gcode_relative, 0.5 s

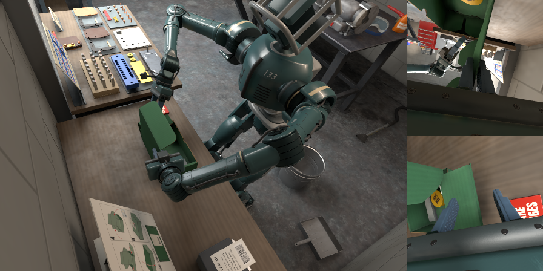R 464 -166 865, 49 35 -80, -3 -91 -41, 62. L 548 73 936, -13 -90 -42, 99 -13 -2, 8. Base. Camera 740 542 1647, -40 -50 -77, -86 49 13

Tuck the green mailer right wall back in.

T1 G91 G1 X0.6 Y16.0 Z-8.4 A1.5 B-2.9 C-1.0 S58.9
T2 G91 G1 X0.0 Y0.0 Z0.0 A0.0 B0.0 C0.0 S0.0
